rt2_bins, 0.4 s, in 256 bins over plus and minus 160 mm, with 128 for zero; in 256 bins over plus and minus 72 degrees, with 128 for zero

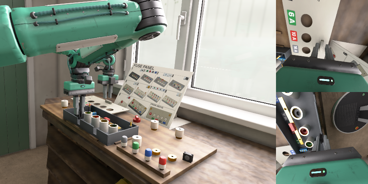R 454 -39 871, -1 0 -100, -100 0 1, 12. L 745 164 856, 0 0 -100, 100 0 0, 23. Base. Camera 40 -778 1145, 69 69 -21, 71 -70 8

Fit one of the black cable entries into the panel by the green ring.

0 129 127 124 128 128 128 255 128 128 128 128 128 128 202 128 128 128
